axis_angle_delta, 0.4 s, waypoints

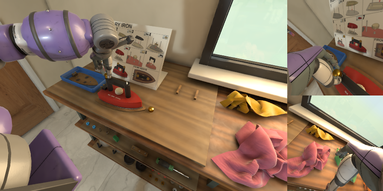R 462 -202 218, 0 0 -100, 100 0 0, 96, tips 15 -12 123, 21 106 124, 4 106 125, -13 107 122. L 426 480 148, 0 0 -100, -22 -98 0, 17, tips 15 -30 124, 24 -63 125, 6 -62 125, -10 -40 60. Base. Head 41 43. Camera 175 54 458, 55 48 -68, 65 -76 0

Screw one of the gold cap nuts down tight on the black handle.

right position: 0.0 0.0 0.0
left position: 0.0 0.0 0.0; rotation: 0.00 0.00 -1.00 52.6; gripper: 0.3; thumb: 0.1 -1.7 -0.6; index: -0.2 0.9 -0.3; middle: 0.0 0.8 -0.3; ring: 0.0 -0.1 -0.4
base: 0.0 0.0 0.0
head: -0.1 0.0
